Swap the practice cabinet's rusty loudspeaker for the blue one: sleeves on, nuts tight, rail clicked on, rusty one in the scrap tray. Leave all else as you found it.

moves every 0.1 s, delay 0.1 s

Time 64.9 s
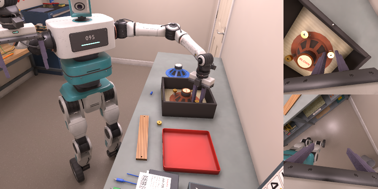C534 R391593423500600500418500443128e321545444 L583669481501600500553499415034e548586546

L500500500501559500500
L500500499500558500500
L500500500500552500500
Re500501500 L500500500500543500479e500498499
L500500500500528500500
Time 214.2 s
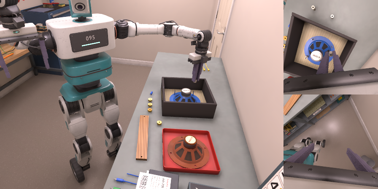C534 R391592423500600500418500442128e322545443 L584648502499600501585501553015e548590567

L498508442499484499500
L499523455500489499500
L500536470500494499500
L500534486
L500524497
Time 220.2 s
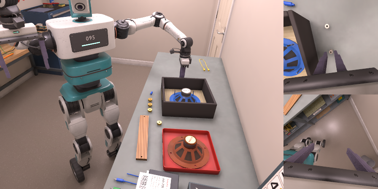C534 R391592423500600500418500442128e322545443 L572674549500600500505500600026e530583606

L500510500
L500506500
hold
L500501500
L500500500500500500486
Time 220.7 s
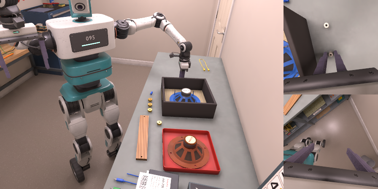C534 R391592423500600500418500442128e322545443 L572677548500600500505500600026e530583606

L500501500
hold
hold
hold
hold
L500486500
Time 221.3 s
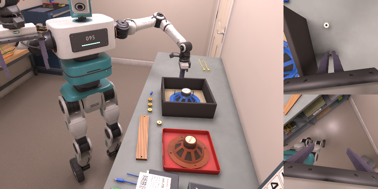C534 R391592423500600500418500442128e322545443 L571677549500600500505500600015e530583605

L500471500500499500500
L500455500500492500500
L501446497500485500500
L505448484500479500500
L510458469500475501500
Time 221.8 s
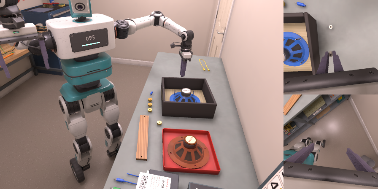C534 R391592423500600500418500442128e322545443 L573652544501600499480501598015e529582607

L515476454501474501500
L518492445501474500500
L519502441500474500500e529513447
L519508443499475500500
L515523456500482499500
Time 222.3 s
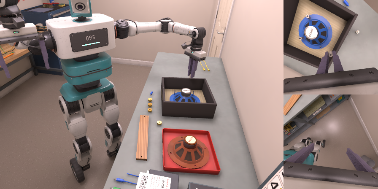C534 R391592423500600500418500442128e322545443 L582649518499600500441499580015e544589582

L509537472500490499500
L505535487499496499500
L502524496499499499500
L500512500
hold
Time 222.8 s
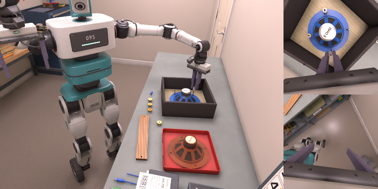C534 R391592423500600500418500442128e322545443 L585663510500600500433500574015e546594574

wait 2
L500501501
L501502500
L500504500
L500505500
L500506501
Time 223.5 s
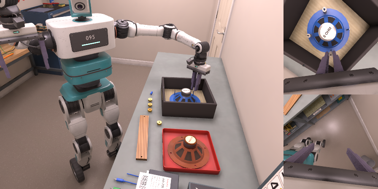C534 R391592423500600500418500442128e322545443 L585664510500600500433500575015e546594574

L500506500
L500506500
L500505500
L500505500
L500506500
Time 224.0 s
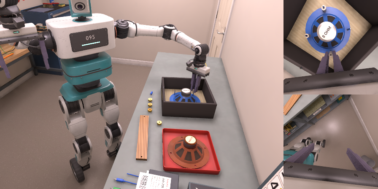C534 R391592423500600500418500442128e322545443 L585667510500600500433500575015e546595574

L500506500
L500506500
L500506500
L500505500
L500505500
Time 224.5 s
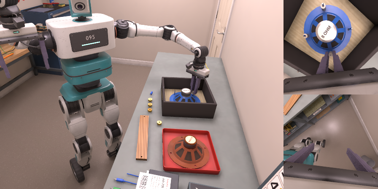C534 R391592423500600500418500442128e322545443 L585671510500600500433500575015e546596574

L500506500
hold
L500502499500500500511
hold
L500501500
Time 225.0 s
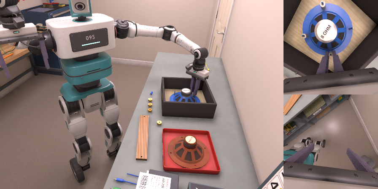C534 R391592423500600500418500442128e322545443 L585673510500600500433500575015e546596574

hold
hold
hold
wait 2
L500486500
L500471500
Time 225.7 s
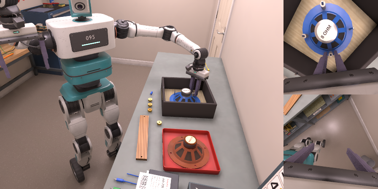C534 R391592423500600500418500442128e322545443 L585672510500600500433500575026e546596574

L498455502500501500500
L493448507500504500500
L481456520500511500500
L468472534501517500500
L461487542501519500500
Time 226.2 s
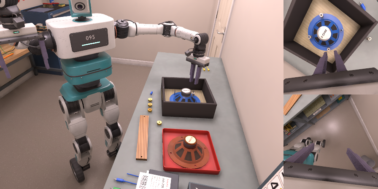C534 R391593423500600500418500442128e322545443 L577648518501600500445501584026e543589585

L457497544500520501500
L456500545500521502500e470485551
L456502545500521502500e465487547
L457508544500520501500e460487544
L460517541501520501500e460487538
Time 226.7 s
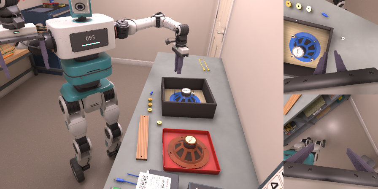C534 R391592423500600500418500442128e322545443 L556648540501600499476501597026e524581612

L471534528501519501500e473491523
L485548514500517501500
L495545506500511501500
L499532502500505501500
L499516500
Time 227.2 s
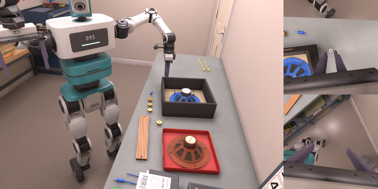C534 R391592423500600500418500442128e322545443 L546667550500600500505500600026e519578617

hold
L500500500
hold
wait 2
L501510500
L501519500
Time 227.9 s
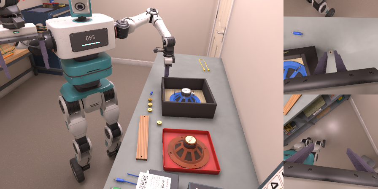C534 R391592423500600500418500442128e322545443 L546670550500600500505500600026e519578616

L500517500
L500511500
L500506500
L500503500
hold
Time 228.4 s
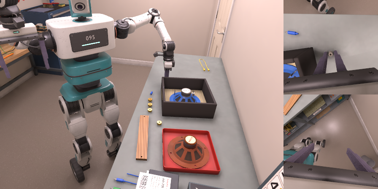C534 R391592423500600500418500442128e322545443 L546677550500600500505500600026e521579614

hold
L500500500500500500486
hold
hold
hold
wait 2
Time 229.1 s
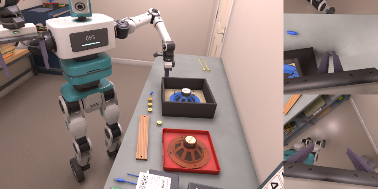C534 R391592423500600500418500442128e322545443 L546677550500600500505500600015e521579614

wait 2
L500487500
L500472500500502500500
L500456500500508500500e488500509
L500447497500515500500e490503508
L504448485500521500500e506507495
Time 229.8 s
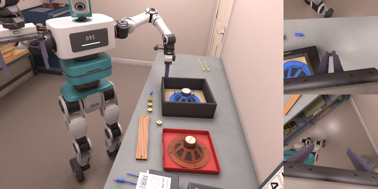C534 R391592423500600500418500442128e322545443 L546657549500600499521500598015e517578618

L507457470501525500500
L512475455501526500500
L514491444500527500500
L515502441500527501500
L514509444500525500500
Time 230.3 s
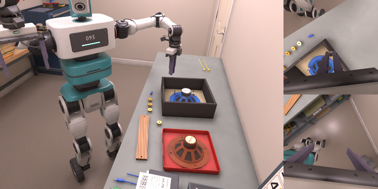C534 R391592423500600500418500442128e322545443 L552648526500600500561500579015e536585599

L511523456500518499500
L507535471500510499500
L504533487
L502523497
L500511500
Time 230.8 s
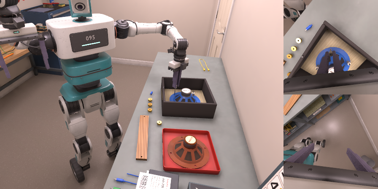C534 R391592423500600500418500442128e322545443 L556663512500600501574500567015e543591585

L500504500499500500500
hold
hold
hold
L500501500
L500503500
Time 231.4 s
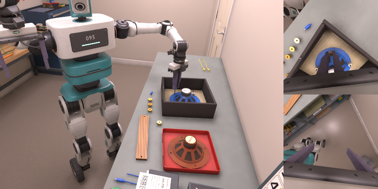C534 R391592423500600500418500442128e322545443 L556663512500600500574500567015e542591586

L500505500
L500506500
L500506500
L499505500
L499505500
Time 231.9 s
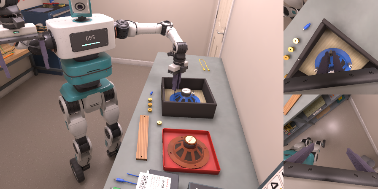C534 R391592423500600500418500442128e322545443 L556666512500600500574500567015e542592585

L500506500
L501506500
L500506500
L500506500
L500505500
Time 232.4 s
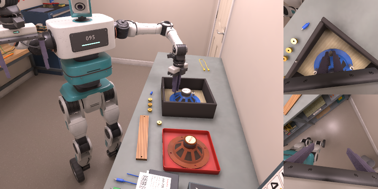C534 R391592423500600500418500442128e322545443 L556669512500600500574500567015e542592585

L500505500
L500506500
L500506500
L500505500
L500503500
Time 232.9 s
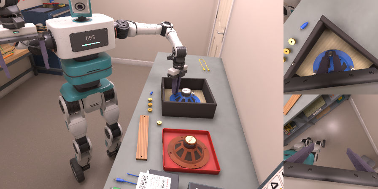C534 R391592423500600500418500442128e322545443 L556672512500600500574500567015e542593585

L500501500500500500511
L500501500
hold
hold
hold
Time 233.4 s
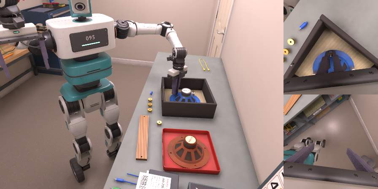C534 R391592423500600500418500442128e322545443 L556673512500600500574500567026e543593585

hold
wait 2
L500488500
L500474500500500500510
L498460499500499500500
L495452497500496500500
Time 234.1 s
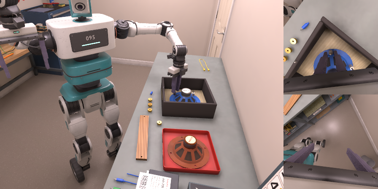C534 R391592423500600500418500442128e322545443 L556665512500600500574500567026e542591586

L482456489500488500500
L468467480500480500500e507497482
L459482474501476500500e510498472
L454494471501474501500e510502467
L451499470500473501500e508507460
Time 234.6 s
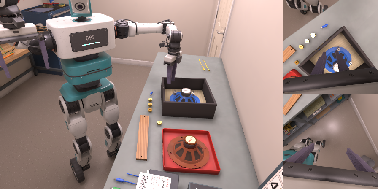C534 R391593423500600500418500442128e322546444 L541648502501600500550500586036e546590575

L451502470500473501500e506509457
L454512472500474500500e504509458
L460523475500474500500
L474536484500475501500
L488545493499478501500
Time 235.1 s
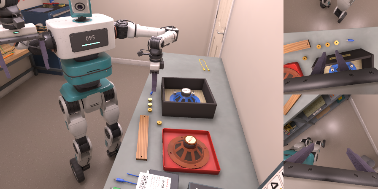C534 R391593423500600500418500442128e322545443 L517654487501600501504499600036e548596554

L497540499499486500500
L500528499499494500500
L500514499
L500505500
hold
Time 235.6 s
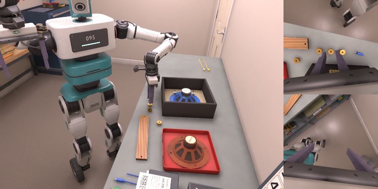C534 R391592423500600500418500442128e322545443 L516670486500600500486500599036e547602555

hold
L501508501
L501516501
L501517501
L500513500
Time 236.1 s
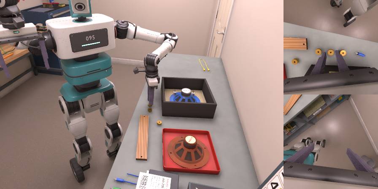C534 R391592423500600500418500442128e322545443 L516674487500600500486500599036e546604555

L500509500
L500507500
L500504500
L500502500
L500501500
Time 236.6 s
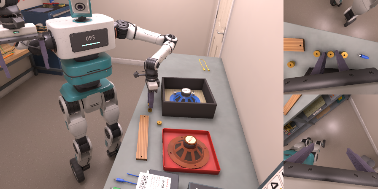C534 R391592423500600500418500442128e322545443 L516678487500600500486500599036e546605555

hold
L500500500500500500478
hold
L500501500
hold
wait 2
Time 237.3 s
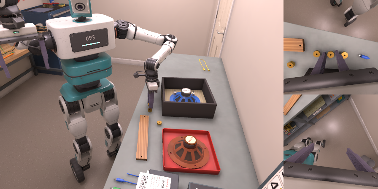C534 R391592423500600500418500442128e322545443 L516679487500600500486500599036e546605555

hold
hold
hold
hold
L500486500
L500470500500498500500
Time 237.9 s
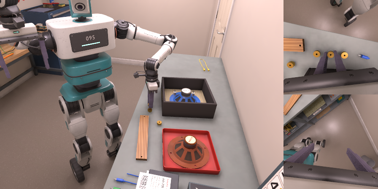C534 R391592423500600500418500442128e322545443 L516678487500600500486500599024e546605555

L500455499500491500500
L502446500501484500500e504478496
L514446499501477501500
L529453497500472501500
L544472495500470500500
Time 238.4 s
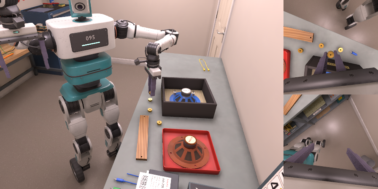C534 R391593423500600500418500442128e322545443 L523650486500600500454500589024e548594556

L555490493500470500500
L560502493500470500500
L558510494500470499500
L544526495500474498500
L527538497500479498500
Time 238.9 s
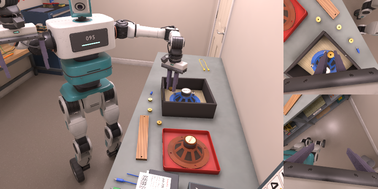C534 R391592423500600500418500442128e322545443 L551653483499600500414499551024e548595557

L513536499500487499500
L504525500499494499500
L500512499
L499504500500500500500
hold
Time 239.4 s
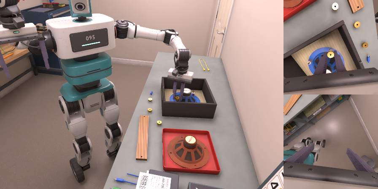C534 R391592423500600500418500442128e322545443 L554664483500600500408500540024e547598558

L500500500
L500500500500501500500
L500501500500502500500
L500502500500503500500
L500504500500503500500
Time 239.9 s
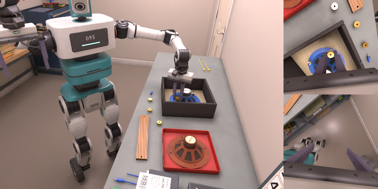C534 R391592423500600500418500442128e322545443 L554665483500600500409500542024e547598558

L500505500
L500506500
L500506500
L500506500
L500505500
